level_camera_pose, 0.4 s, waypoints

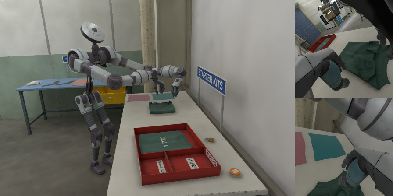R 102 610 2187, 0 100 0, 73 0 68, 35, tips 21 30 153, 30 86 154, 6 86 154. L 268 612 2087, 0 100 0, 52 1 85, 34, tips 21 -31 153, 30 -85 155, 6 -85 154. Base. Camera 1539, -1 29 96, 100 4 0
R526652797500600500573500568035t500500500i500500500m500500500 L567653772500600500552501585034t500500500i500500500m500500500 B500500500

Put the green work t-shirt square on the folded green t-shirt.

R510652777500600500596500527036t500499500i500501500 L564653760501600501543499590036t500501500i500499500m500499501
